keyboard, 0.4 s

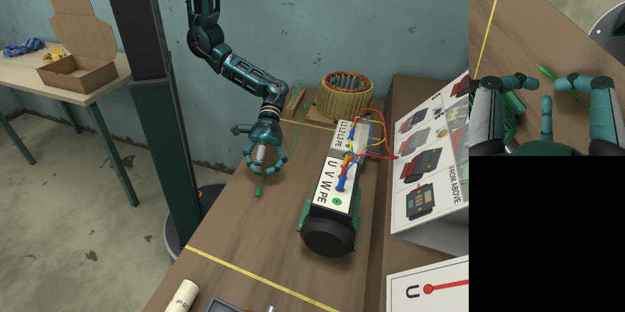R 51 541 548, -15 87 -48, 26 50 83, 29, tips 0 -22 136, 19 11 136, -20 12 137. Base. Camera 1355, -3 65 76, 100 5 0

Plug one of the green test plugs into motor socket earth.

> a1 f2 s2 x1
